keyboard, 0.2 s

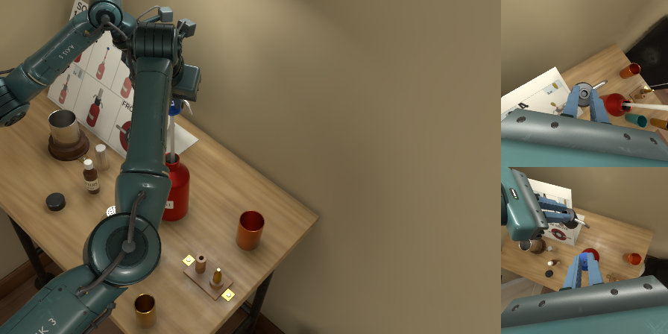R -74 596 659, 6 90 43, 99 1 -14, 12. L -91 665 794, 58 81 6, 9 1 -100, 19. Base. Camera 1792, 10 76 65, 99 -13 0

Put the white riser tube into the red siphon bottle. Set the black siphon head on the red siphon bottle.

R> f35 x6 L> x9
